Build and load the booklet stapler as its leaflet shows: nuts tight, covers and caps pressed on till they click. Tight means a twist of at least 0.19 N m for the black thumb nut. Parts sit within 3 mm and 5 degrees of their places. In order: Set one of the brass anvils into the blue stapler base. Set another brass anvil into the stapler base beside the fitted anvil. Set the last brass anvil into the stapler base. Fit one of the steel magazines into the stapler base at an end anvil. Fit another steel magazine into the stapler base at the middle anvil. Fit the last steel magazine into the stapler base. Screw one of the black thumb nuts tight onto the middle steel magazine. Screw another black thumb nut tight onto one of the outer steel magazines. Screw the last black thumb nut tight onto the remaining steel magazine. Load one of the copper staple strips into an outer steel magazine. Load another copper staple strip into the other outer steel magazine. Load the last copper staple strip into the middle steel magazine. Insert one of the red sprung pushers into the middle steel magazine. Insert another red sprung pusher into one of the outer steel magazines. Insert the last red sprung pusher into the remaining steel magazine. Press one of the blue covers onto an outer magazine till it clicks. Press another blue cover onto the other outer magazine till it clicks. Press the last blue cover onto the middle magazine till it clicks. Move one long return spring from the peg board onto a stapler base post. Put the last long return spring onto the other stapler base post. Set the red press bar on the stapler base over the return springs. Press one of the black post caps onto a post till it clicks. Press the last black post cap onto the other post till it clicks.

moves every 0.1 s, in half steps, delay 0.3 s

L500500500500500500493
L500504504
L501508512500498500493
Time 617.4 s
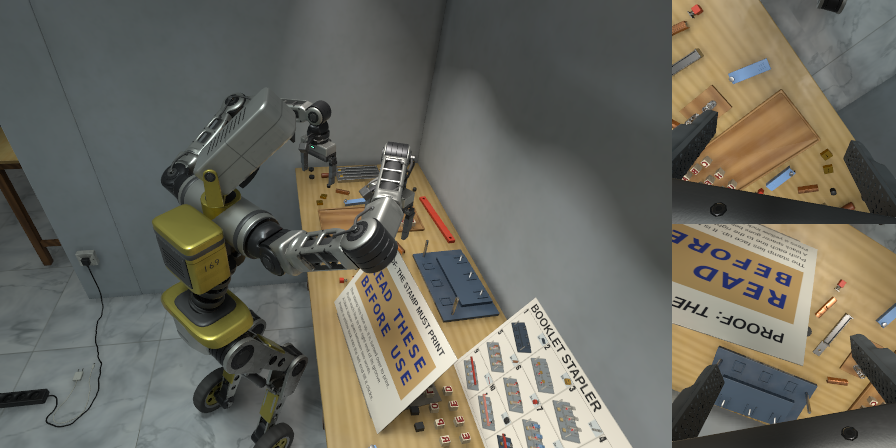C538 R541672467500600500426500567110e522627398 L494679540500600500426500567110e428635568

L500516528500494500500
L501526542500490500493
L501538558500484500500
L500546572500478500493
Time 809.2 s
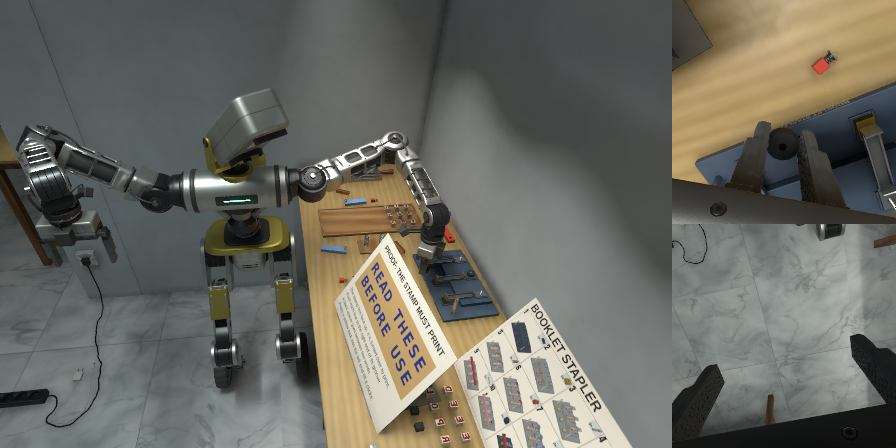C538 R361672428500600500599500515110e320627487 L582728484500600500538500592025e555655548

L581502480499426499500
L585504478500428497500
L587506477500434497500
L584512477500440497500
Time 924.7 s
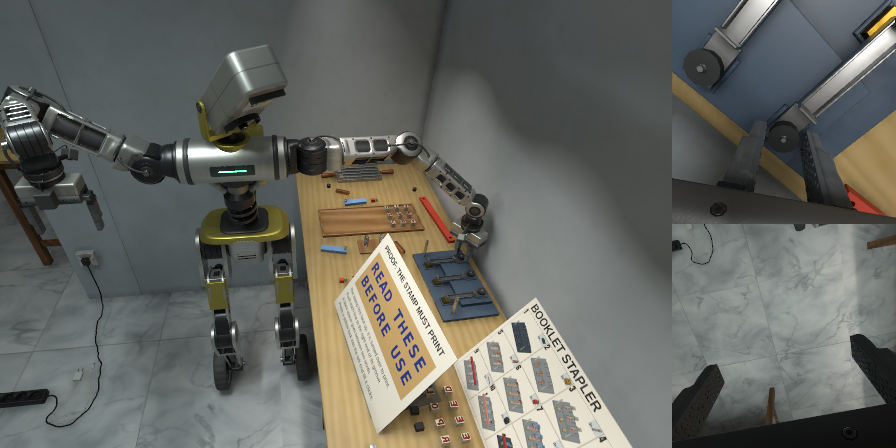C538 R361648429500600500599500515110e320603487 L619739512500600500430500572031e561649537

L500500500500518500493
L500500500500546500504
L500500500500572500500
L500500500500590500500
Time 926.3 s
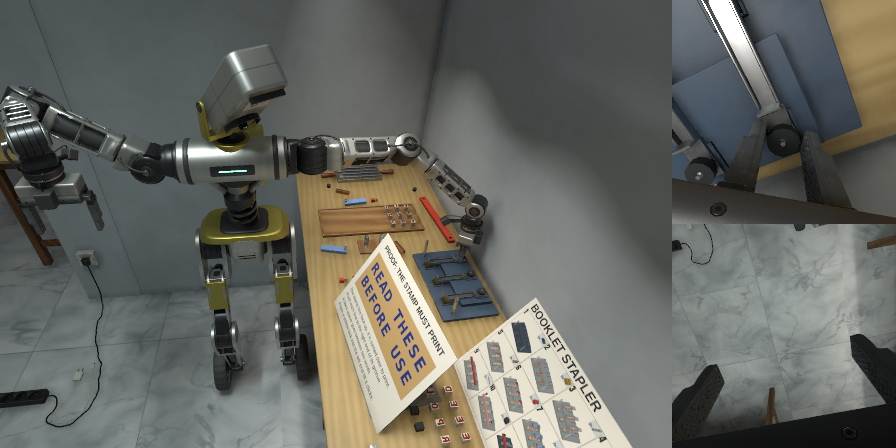C538 R361648429500600500599500515110e320603487 L619740512500600500546500589031e561650537

L500494500500402500500e499498504
L501502499500400500500
L500510500500406500500
L500516500500416500500
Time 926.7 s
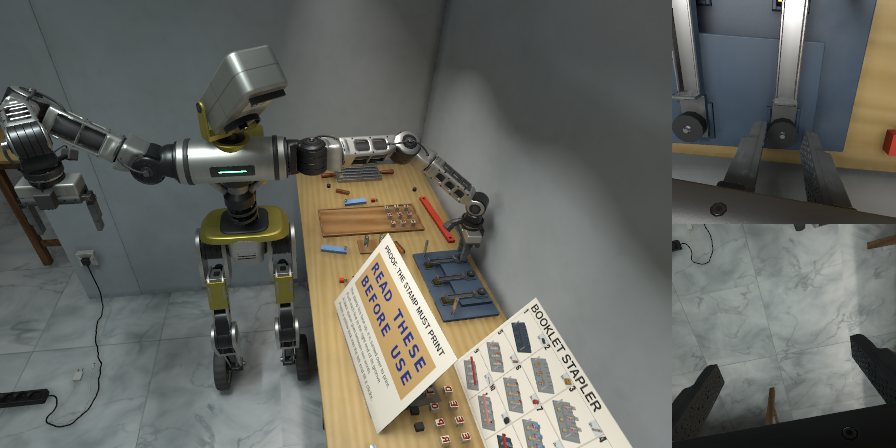C538 R361648429500600500599500515110e320603487 L619737513500600500489500599031e560649539

L500514500500442500493
L500506500500474500500
L500502500500494500493
hold
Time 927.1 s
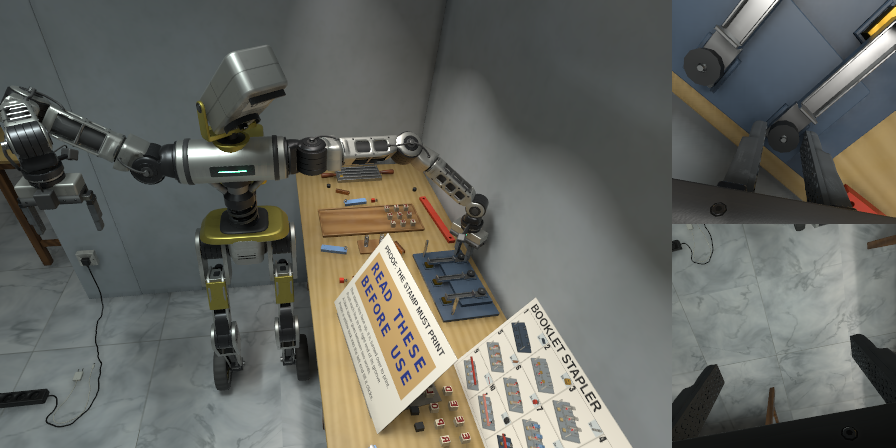C538 R361648429500600500599500515110e320603487 L619739512500600500430500571030e561649537

L500502500500518500500
L500502500500546500500
L500502500500574500500
L500502500500592500500e496510507
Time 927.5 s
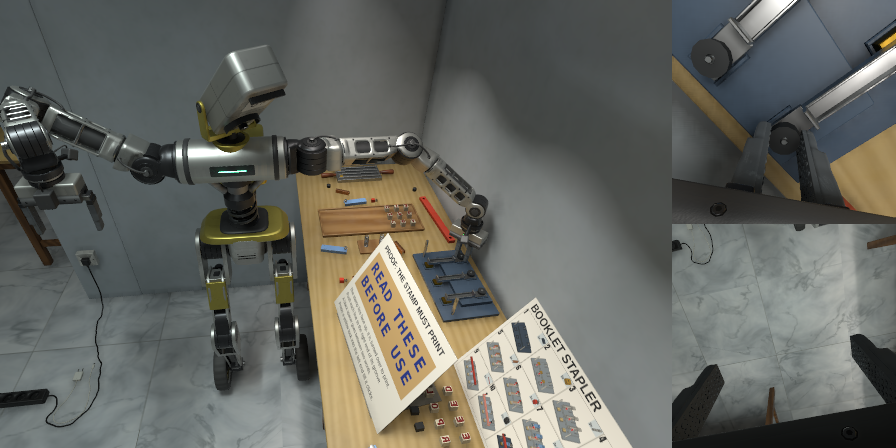C538 R361648429500600500599500515110e320603487 L619740512500600500427500568024e561649536

L499502501500600500500
L499502501500602500500
L499502501500596500500
L500502500500584500500
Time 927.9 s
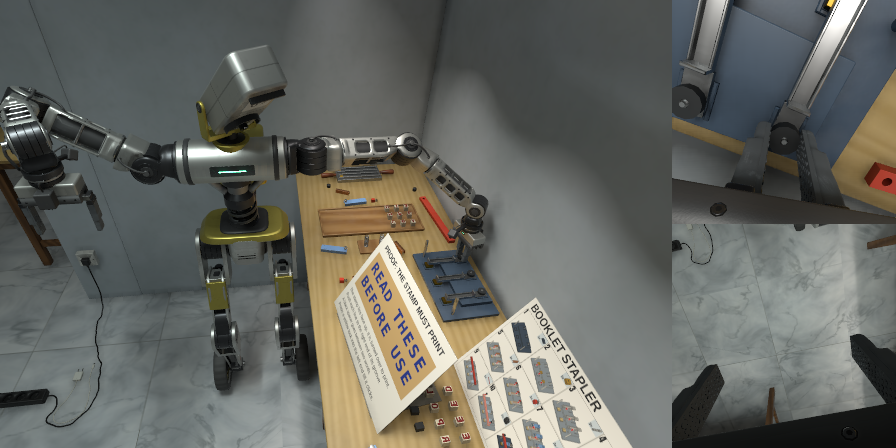C538 R361648429500600500599500515110e320603487 L619740512500600500475500597024e561649537

L500502500500560500500
L500502500500528500500
hold
hold
